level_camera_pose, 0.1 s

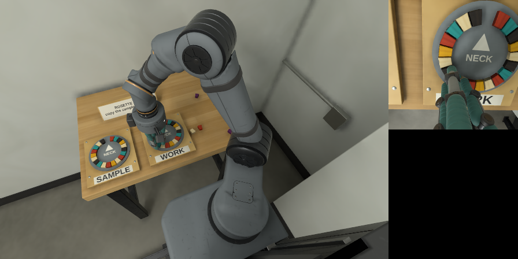R -143 643 374, 0 100 0, 35 0 94, 22. Base. Head -22 56. Camera 681, 0 83 56, 100 0 0
R464661343500600500535500594022 B500500500 E500500

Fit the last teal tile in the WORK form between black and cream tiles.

R464658344500600500535500594022 E500499
